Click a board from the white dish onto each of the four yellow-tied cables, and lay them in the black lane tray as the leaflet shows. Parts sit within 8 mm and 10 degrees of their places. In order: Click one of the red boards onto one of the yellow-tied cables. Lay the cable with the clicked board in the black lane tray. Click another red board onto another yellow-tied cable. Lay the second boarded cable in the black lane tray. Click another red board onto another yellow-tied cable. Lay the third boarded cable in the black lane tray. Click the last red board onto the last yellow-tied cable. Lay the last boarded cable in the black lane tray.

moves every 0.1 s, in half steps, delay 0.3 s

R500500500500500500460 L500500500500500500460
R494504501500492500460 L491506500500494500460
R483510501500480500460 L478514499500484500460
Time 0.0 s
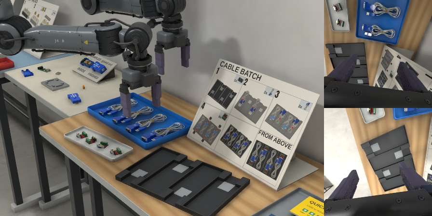C525 R480645555500600500579500562094e391590569 L504635612500600500578500562094e437588673

R465522501500460500500 L452528500500464500500
R445534501500436500460 L425544499500442500500
R432542500500418500468 L404558498500428500460
R428544500500406500500 L391564497500416500473
R432540500500402500500 L391558497498410501500
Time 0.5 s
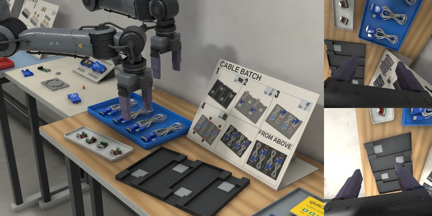C525 R475648555500600500562500578069e387591570 L497639612500600500564500577078e437586678

R435534501500402500500 L395550497498404501500
R438526500500400500500 L399540496498400501500
R442522498501400502500 L408534496500400500500
R445520501501398502500 L411530497500400500500
R445520501500398500500 L413528498500400500500
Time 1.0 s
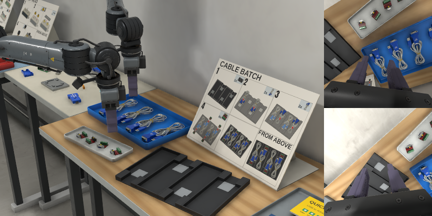C525 R456659555500600500476500597044e371594571 L468655611500600500485500599044e450580695

R447518500500404500500 L416526499500404500500
R451516498501412502500 L421524496500414500500
R462514500501430502500 L440518499500434500500
R476510500500454500500 L462512500500456500500
R490504502502476499500 L483506501500476500500
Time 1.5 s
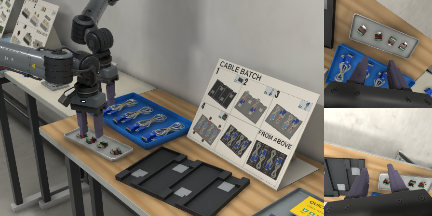C525 R441664555500600500407500536044e361594565 L444663610500600500412500547044e445583689

R496502502 L494502501
hold
R500500500500500500500
hold
B500500501
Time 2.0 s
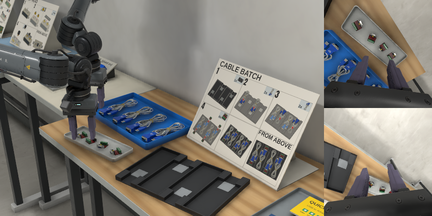C525 R436666555500600500400500506044e357592558 L436665610500600500402500519044e429579686

B501499505
B502497510
B503496515
B503495520
B504493525
B505492529
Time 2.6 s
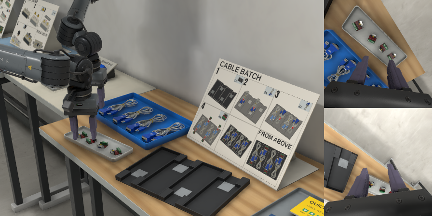C525 R437666555500600500400500503044e358592555 L436665610500600500401500516044e427579685

B506491534
B507490539
B508489543
B509488546
B510487551
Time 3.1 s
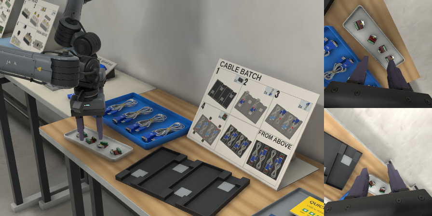C525 R443666554500600500400500493044e363592548 L436665609500600500400500506044e420579683

B510486555
B511484559
B512484562
B512483565
B513483568
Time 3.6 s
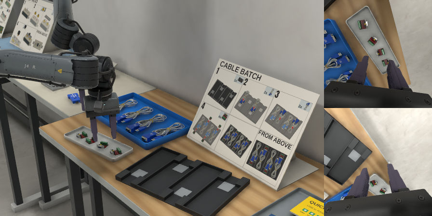C525 R454666554500600500404500471044e379592529 L435665605500600500401500484044e403579674

B514482572
B514481574
B514480576
B515480578
B516480580
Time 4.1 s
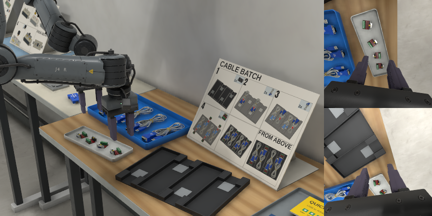C525 R466666556500600500414500449044e396592516 L436665602500600500408500461044e389579663

B516479582
B516479583
B516479584
B516479584
B516478585
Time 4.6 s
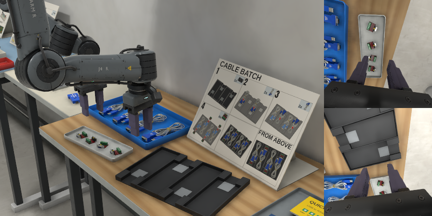C525 R480666563500600500433500425044e425592504 L437665598500600500424500435044e375579642

B516478585
B516479584
B517479584
B517479584
B516479583
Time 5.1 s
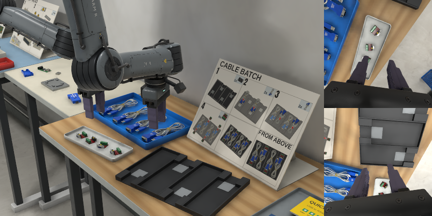C525 R492666576500600500464500407044e466592502 L440665594500600500452500412044e366579610

B515479581
B515480580
B515480577
B515481576
B514481573
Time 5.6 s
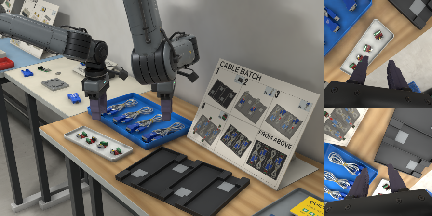C525 R499666591500600500495500400044e497592512 L444665591500600500482500402044e369579584

B513482570
B512483568
B512484564
B512484561
B511485557
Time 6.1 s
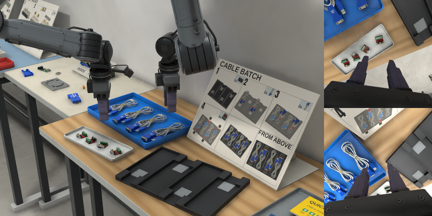C525 R501666604500600500520500402044e517592525 L448665590500600500507500400044e376579566

B510486554
B509487550
B508488545
B507489541
R500500500 B507491537
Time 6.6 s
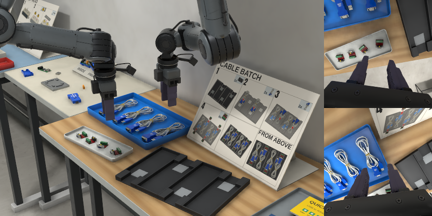C525 R500666616500600500542500409044e533592543 L451665591500600500529500404044e386579550

B506492532
B505493528
B504494523
B503495518
B502496513
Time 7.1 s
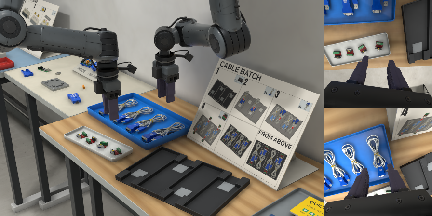C525 R498666623500600500554500416044e542592557 L453665591500600500543500410044e396579541

B502497508
B501499504
hold
hold
hold
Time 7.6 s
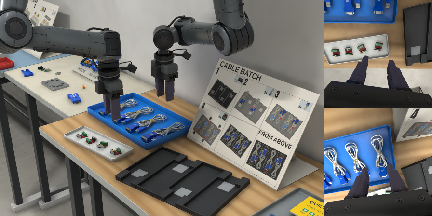C525 R497666626500600500559500419044e545592563 L454665591500600500548500412044e400579537

hold
hold
hold
R500508500e500508500 L500508500e500508500
R500524500e500524500 L500524500e500524500
R500538500e501538502 L500538500e500538500
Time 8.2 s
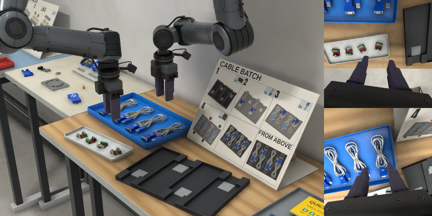C525 R497666626500600500559500419044e545592563 L454665591500600500548500412044e400579537

R500548500e506540504 L500548500e501540497
R500552500e511538506 L500552500e503538497
R500546500e506538504 L500546500e503538497
R500538500e499540498 L500538500e500540500
R500536500e499540498 L500536500e498540501
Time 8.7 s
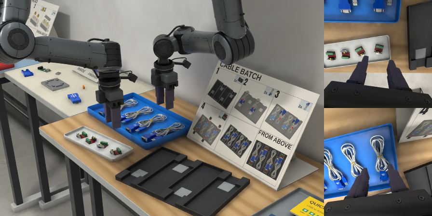C525 R497677626500600500559500419044e547601564 L454676591500600500548500412044e400588537

R500532500e494542496 L500532500e496540502
R500520500e488536492 L500518500e495534504
hold
hold
hold
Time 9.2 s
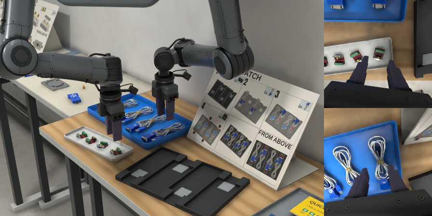C525 R497685626500600500559500419044e546610563 L454685591500600500548500412044e400597537

hold
R502502499 L500504500500500500493
R505514497500502500500 L504516500500504500500
R510532498500504500500 L510532498500508500500
R510550498500504500500 L511548499500506500500
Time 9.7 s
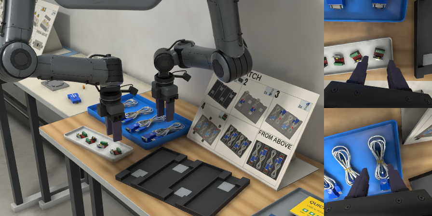C525 R497686625500600500559500419044e545612563 L454685591500600500548500412044e400599537

R508558498500504500500 L507558501500504500500
R506544499 L503544501
R502526499501500502460 L499526498501502497463
R500512500501500502460 L499512498
R500502500500500500460 L499504498500500500500
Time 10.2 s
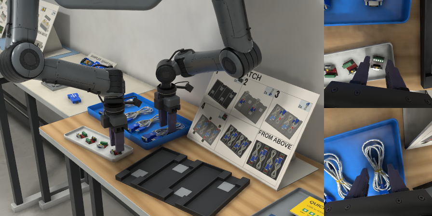C525 R499698625500600500556500417044e552610568 L456697591500600500543500410037e405600537

hold
hold
R499500498500500500472
hold
hold
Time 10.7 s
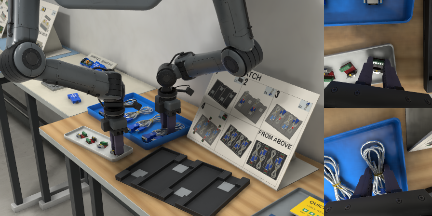C525 R499699625500600500556500417025e553610568 L456698591500600500543500410025e405599537

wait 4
R500498500 L499486498e489502505
R500492500 L500468500500502500500e481502507
R498484501 L501444502500510500500e469506514
R500478500 L503430501500524500500
R500472500 L504450498500550500500
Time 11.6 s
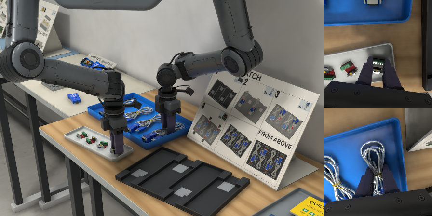C525 R499699625500600500556500417024e553610568 L456696591500600500543500410025e404599537

R500468500 L505478496498574501500
R498468496 L505494496498590501500e449526572
R497470493 L505500497500596500500
R491476484500498500500 L505500496500600500500
R487484477500496500500 L508498494500600500500
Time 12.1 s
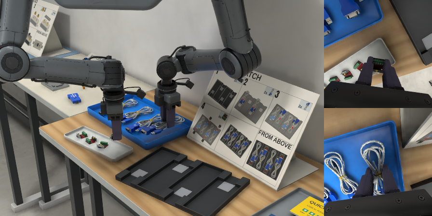C525 R499691625499600500556500417024e551611565 L457684591500600500499500400025e393603546

R485490472500496500500 L507500497499600498500
R484494470500496500500 L506500495497600499500
R484498470500496500500 L506500495500600500500
R490498478 L507500497500600500500
R494498487498498501500 L507498497497600499500
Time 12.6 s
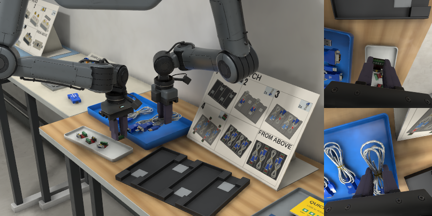C525 R495686618499600500559501419024e549612559 L459684589500600500412500452025e380607568

R496500491 L508498494497598499500
L506500495499596498500
L508500498499592498500
L512500503500574500500
L517500508500552500500
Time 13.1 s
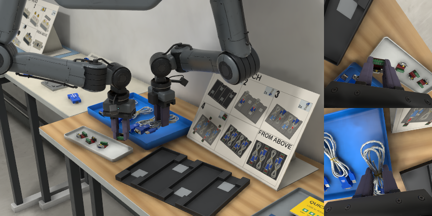C525 R493686614499600500560500420024e549611557 L461684588500600500410500544025e375607577

L522500514500528500500
L522500514
L514500511499502498500
L504500505
hold
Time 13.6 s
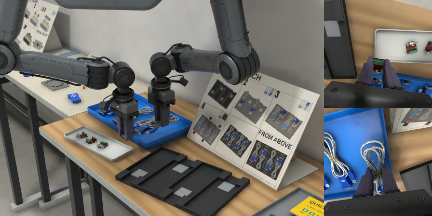C525 R494686614499600500560500420024e549611557 L465684590500600500437500578025e377608580

hold
L503498505501498502500
L504496509
L505498511501500502500
L506500508
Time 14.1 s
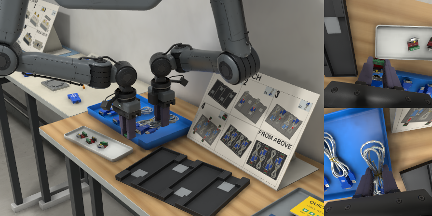C525 R494686614499600500560500420024e549611557 L466684592500600500437500578025e379609579

L506500504
L507498501
L503500503
L500500504
L500502504
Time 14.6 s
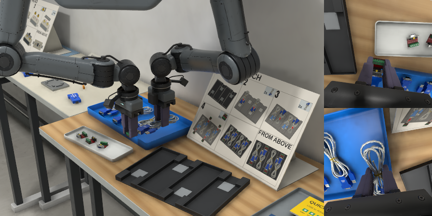C525 R494686615499600500560500420024e549611557 L467684593499600500437499578025e380609580

L503504503
L509502505
L513498509
R498498501500500500500 L515496513
L517496514
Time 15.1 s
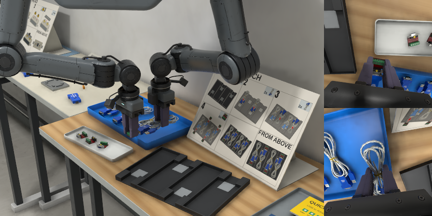C525 R494686614499600500560500420024e549611557 L468684594499600500437499578025e381610580

L518498516501500497500
L520498515
L517496514
L514496511
L504496505
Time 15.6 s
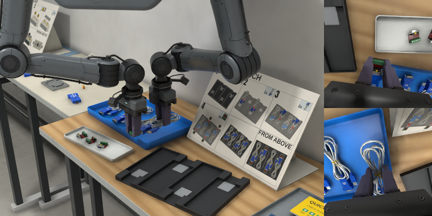C525 R495686616502600501560500420024e550611558 L470684596497600499437499578025e385611579

L496496495
L487496491
L486498489
L490500492
hold
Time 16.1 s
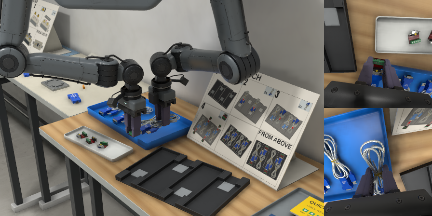C525 R494686615500600500560500420024e549611557 L469684595498600500437499578025e383610579

hold
L500500500
L503500501498500501519
hold
L500500500
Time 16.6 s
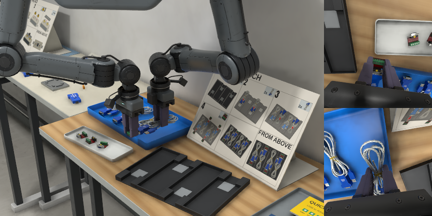C525 R493686614499600500560500420024e548612557 L468684594500600500437500578025e381610580

hold
hold
hold
L499500498
L490498492
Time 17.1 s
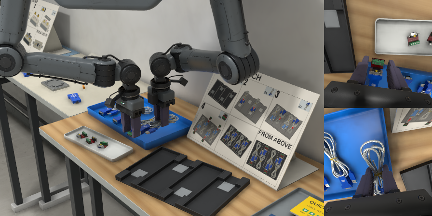C525 R494686615500600500560500420024e549612557 L468684594499600500437500578044e382610579

R501500497500502500500 L476494480
R504500485500512500500 L457490465
R511500466500528500500 L445488457
R521500435500554500500 L452490463
R532500411500578500500 L469494477
R539500392500594500500 L487498486
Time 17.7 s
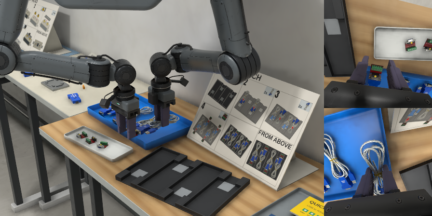C525 R494686613500600500557500418024e549611556 L463682590500600500437500578044e376608580

R541500384500602500500
R541500382500604500500
R542500382500604500500
R542500382500606500500
R542500382500606500500
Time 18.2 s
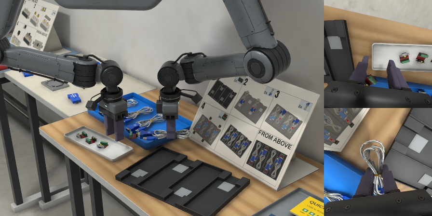C525 R504686585500600500475500403024e572597533 L456681584500600500437500578044e368604583

R541500382500606500500
R543502383502606499500
R542504386501604497500
R542506386499600498500
R538510395500594500500
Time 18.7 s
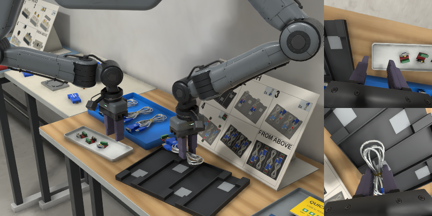C525 R515686552499600499404499471024e583579517 L456681584500600499437500578044e368604582

R535514405500586500500
R523512430500564500500
R514506458500538500500e498488492
R507502481500518500500e503498503
Re501502502
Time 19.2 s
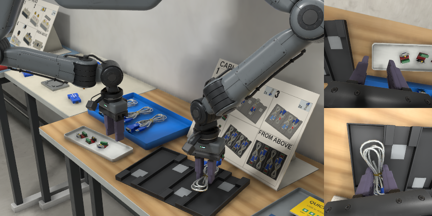C525 R526688523500600500417500556024e582567505 L456681584500600499437500578044e368604582

hold
hold
R500514500
R500528500
R500538500
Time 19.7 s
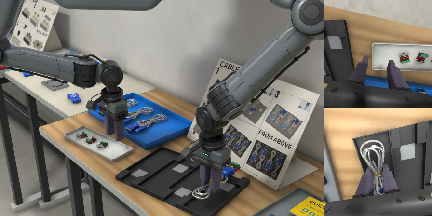C525 R527689520500600500424500566024e583566505 L456681584499600500437500578044e368604583

R500540500
R500532500
R500520500499500498520
hold
hold
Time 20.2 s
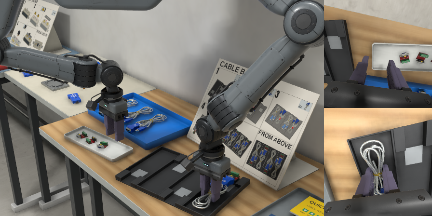C525 R527698520500600500424500565024e579571505 L456681584499600500437500578044e368604583

hold
hold
hold
R502500499
hold
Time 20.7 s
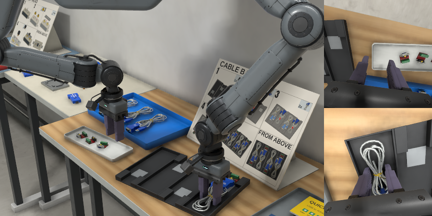C525 R527699520500600500424500565044e578572505 L456681584499600500437500578044e368604583

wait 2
R500482500 L499500503500508500500
R499462503 L498500505500518500500
R495444513500492500500 L495502509500532500500
R488436532501478502500 L492504512500546500500
R476456568500454500500 L488504517500562500500
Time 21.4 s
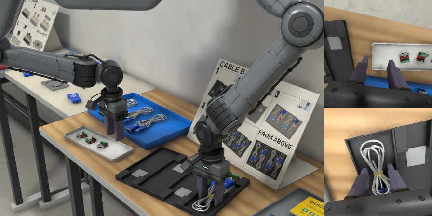C525 R527697520500600499424501565044e579570505 L455681584499600500441500580044e368604583

R464484604502430499500e501542535 L487504519500574500500
R451498628500416500500e491564548 L484504523500578500500
R452500634500410500500e486570557 L486504522500578500500
R452500636500406500500e483572563 L487504519498578501500
R452500636500406500500e475572564 L486506522497580499500
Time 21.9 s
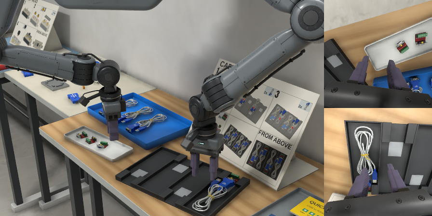C525 R522686534500600500407500537044e583571509 L453682588499600500484500599044e366603583

R452500636500408500500e458570557 L487506519499580498500
R452500636500408500500e434574548 L485504520500580500500
R452500634498408501500e411576545 L487504524500578500500e502502534
R453500632498406501500e394576553 L488506521500578500500
R452498634498406501500 L486504522500580500500
